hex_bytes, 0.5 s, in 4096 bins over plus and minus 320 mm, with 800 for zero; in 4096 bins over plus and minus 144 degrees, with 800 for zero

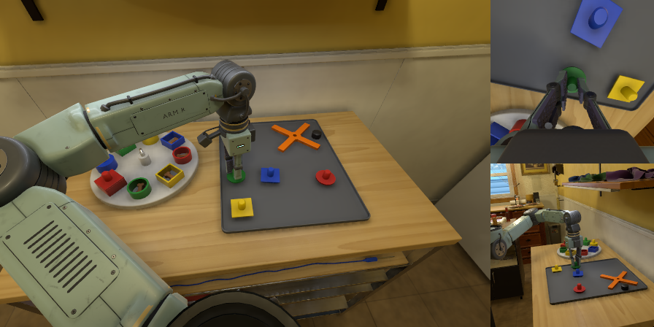R -25 439 408, 0 100 0, 34 0 -94, 17. Base. Head -7 45. Camera 1347, 0 71 70, 100 0 0

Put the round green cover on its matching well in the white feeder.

6D17DA6E8800800800E14800800800800800
